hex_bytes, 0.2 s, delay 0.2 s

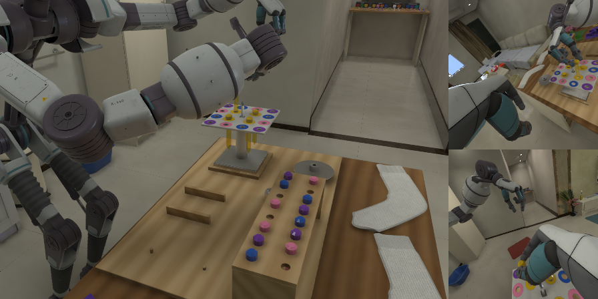R 40 294 1033, -54 67 51, 68 0 73, 5, tips 22 41 153, 23 78 156, 9 55 81. L 160 225 1294, 1 100 0, -63 1 78, 17, tips 22 -32 153, 23 -85 155, 9 -54 93. Base. Camera 571, 0 45 89, 100 1 0

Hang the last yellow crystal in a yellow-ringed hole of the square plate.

6F57F78F7800800800FFF800800800800800800800800800800800800800800800DBE800800800800800800800800800800800800
